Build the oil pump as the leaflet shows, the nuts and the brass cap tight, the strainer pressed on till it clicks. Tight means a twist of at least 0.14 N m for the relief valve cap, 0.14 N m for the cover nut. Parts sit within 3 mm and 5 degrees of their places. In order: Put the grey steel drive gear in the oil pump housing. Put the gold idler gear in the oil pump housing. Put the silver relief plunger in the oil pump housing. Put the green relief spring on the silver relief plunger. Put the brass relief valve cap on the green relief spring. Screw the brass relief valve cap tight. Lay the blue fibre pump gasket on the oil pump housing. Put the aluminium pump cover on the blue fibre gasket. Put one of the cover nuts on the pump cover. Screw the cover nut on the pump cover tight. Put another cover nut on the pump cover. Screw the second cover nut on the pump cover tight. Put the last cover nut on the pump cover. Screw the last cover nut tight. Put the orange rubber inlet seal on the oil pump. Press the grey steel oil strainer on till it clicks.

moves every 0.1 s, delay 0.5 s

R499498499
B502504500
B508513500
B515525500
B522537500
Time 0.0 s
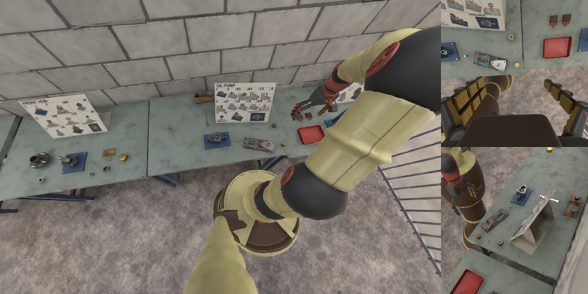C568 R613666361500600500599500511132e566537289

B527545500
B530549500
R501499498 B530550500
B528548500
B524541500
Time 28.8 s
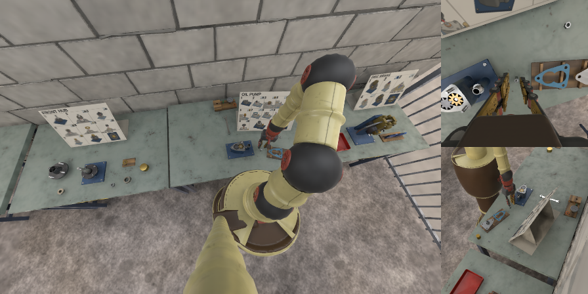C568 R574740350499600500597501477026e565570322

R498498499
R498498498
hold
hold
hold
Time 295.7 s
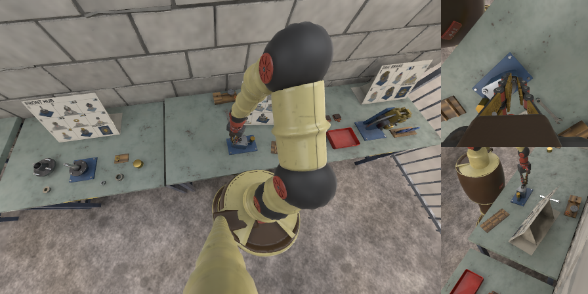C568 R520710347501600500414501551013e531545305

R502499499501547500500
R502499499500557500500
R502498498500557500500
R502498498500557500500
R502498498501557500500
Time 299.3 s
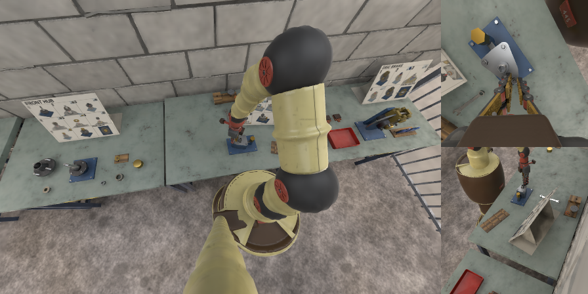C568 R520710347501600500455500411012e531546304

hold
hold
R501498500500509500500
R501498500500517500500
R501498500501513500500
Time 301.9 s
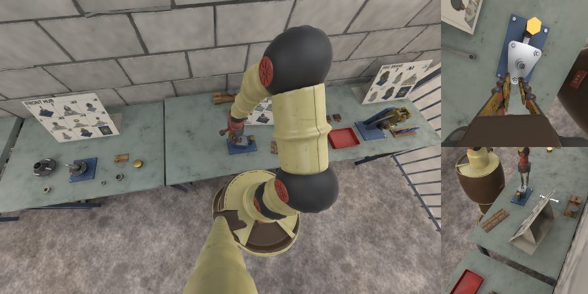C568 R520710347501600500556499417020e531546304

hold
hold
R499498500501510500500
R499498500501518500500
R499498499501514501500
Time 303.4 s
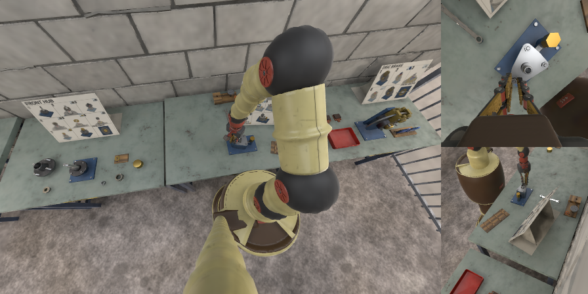C568 R520710346502600500576499436012e530546304

R499498499500514501500
R499498499501506501500
hold
hold
R499498499500510501500
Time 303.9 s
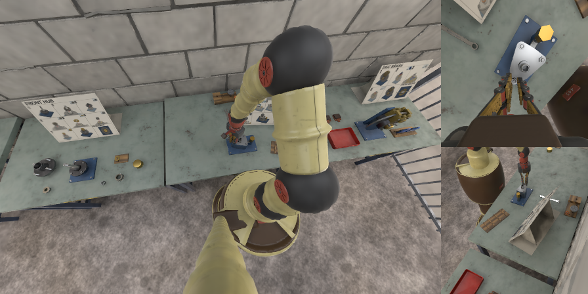C568 R520710346502600499564499423012e530546304

R499498499500518501500
R500498499500514500500
hold
hold
hold
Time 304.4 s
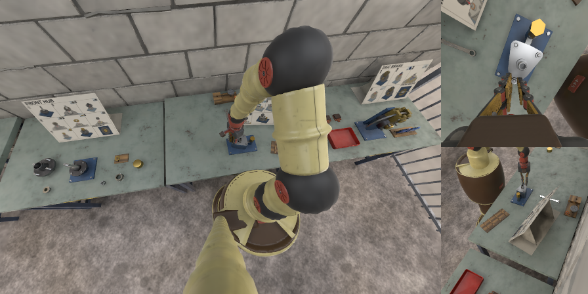C568 R520710346502600500554499416012e530546304

R500498499500501501514
R500498499500501501507
hold
hold
hold
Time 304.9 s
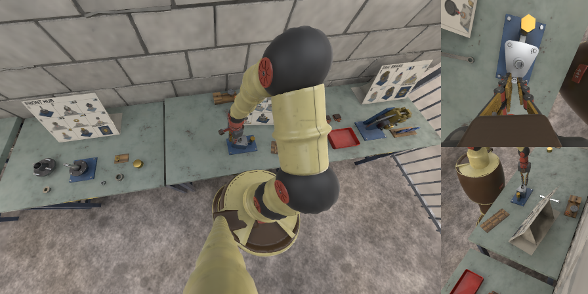C568 R520710346502600500540499408013e531546304

R502499499
hold
hold
hold
hold
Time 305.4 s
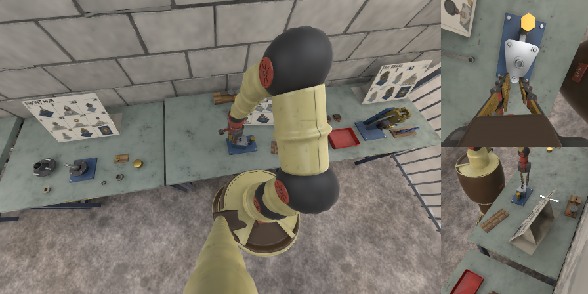C568 R519709346501600500539499408026e531546304

R501492499
R501485499
R501480500
R500480503500498500500
R496485513500493500500
R491490524500487500500
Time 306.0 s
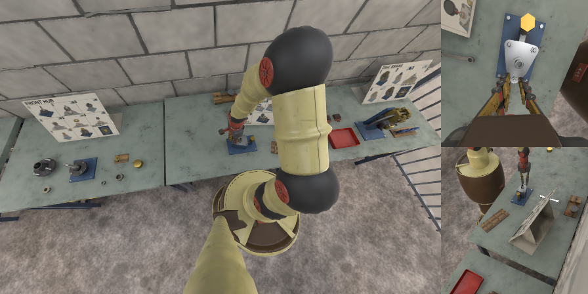C568 R520710346501600500539499408020e531546304

R484490536499480500500
R479485544499473500513
R475481548500468500500
R473478549500466501500
R473477549500465501500
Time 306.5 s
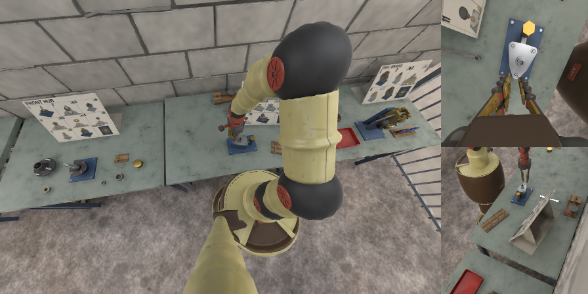C568 R519701349501600500543500410020e532542299

R473478550501463501500
R473478551501462501500
R474479552500461501500
R477480554500459501500
R481483556501457501500
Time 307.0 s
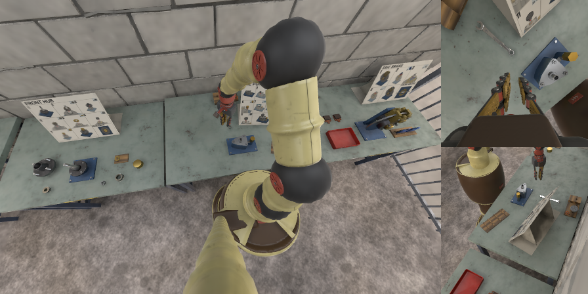C568 R507693372501600499582498443023e527545307

R486488558501454501500
R494494558501453501500
R506505556501455501500
R518515550501458501500
R530525541501465501500
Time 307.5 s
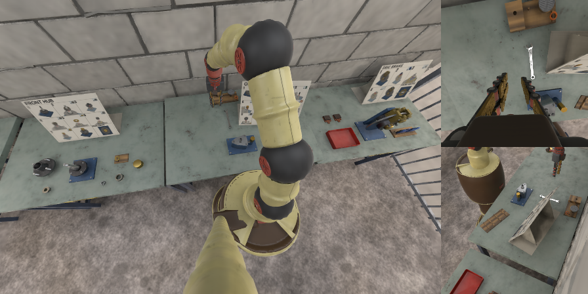C568 R493682401501600499599499512033e521553320

R538531533502472501500
R544535524502479501500
R547537518501484501500
R548539513501489500500
R548539510502492500500
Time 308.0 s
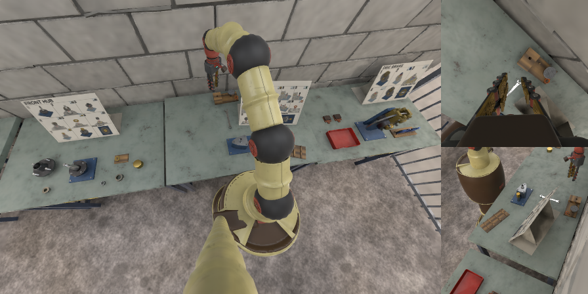C568 R492682431501600499557501582033e520570339

R543536505502495500500
R537530503501497500500
R527521501
R517512500501499499500
R508504498
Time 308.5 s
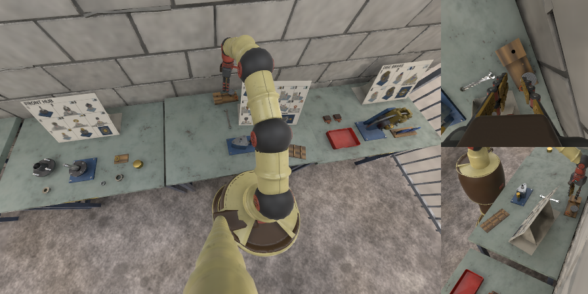C568 R514702444500600499522501598033e529587351

hold
hold
hold
hold
hold
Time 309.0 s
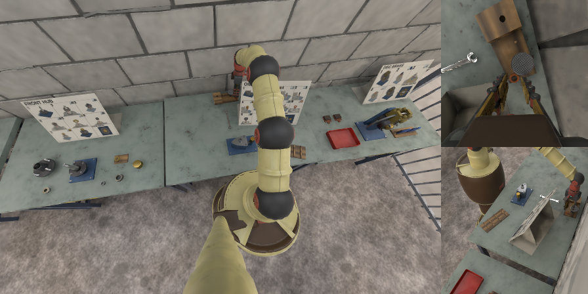C568 R530717447500600500516500599033e537595355

hold
R500498498
hold
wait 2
R501500499
R501502499
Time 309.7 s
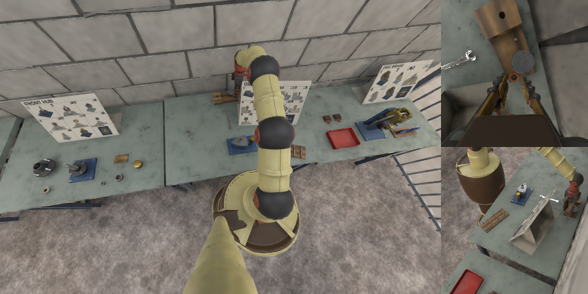C568 R531717447500600500515500599033e537595355

R501503499
R501504499
R501504498
R501504498
R501504499
R501504499
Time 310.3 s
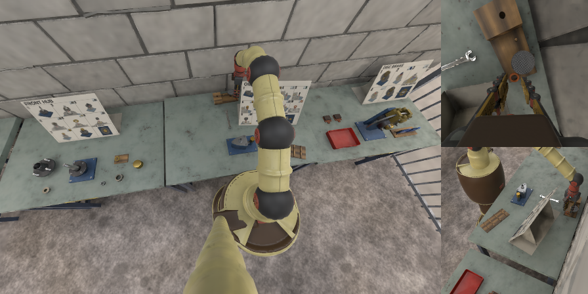C568 R531718447500600500516500599033e537595355

R501504499
R501504499
R501504499
R501503499
hold
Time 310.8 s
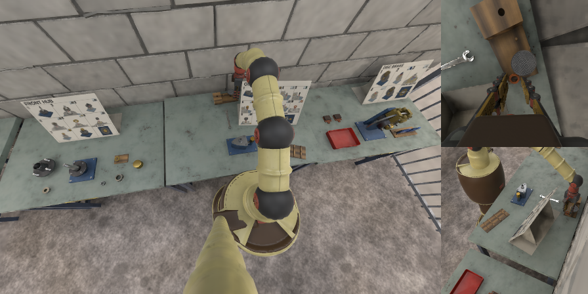C568 R531721446500600500516500599033e537597356

R500500498
R500500498
R501501499
R501501499
R501498499
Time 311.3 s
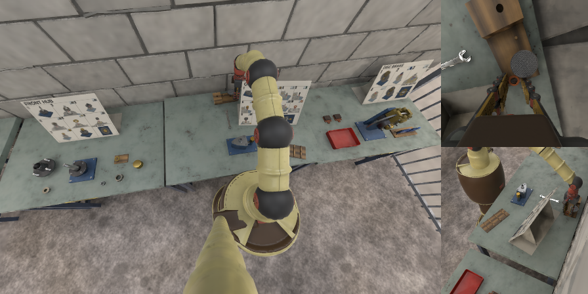C568 R531724447500600500516500599033e537599356

hold
hold
hold
hold
hold
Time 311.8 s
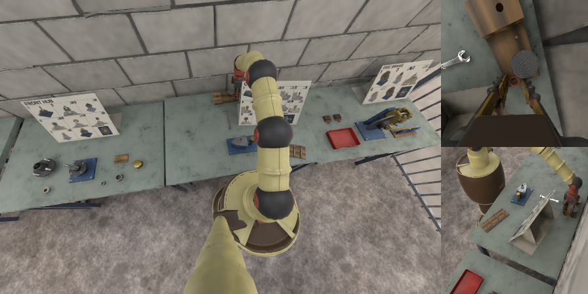C568 R531725447500600500516500599033e537600357

R501498498500500500484
hold
R500498499
hold
hold
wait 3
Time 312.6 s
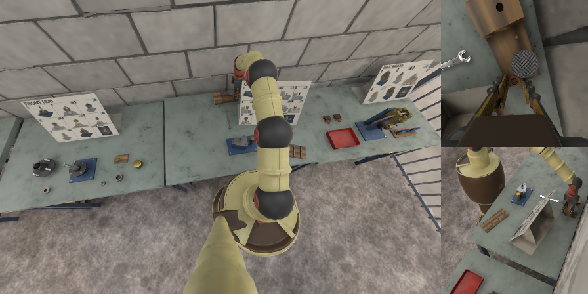C568 R531725446500600500516500599033e537600356

hold
hold
hold
hold
R501492499
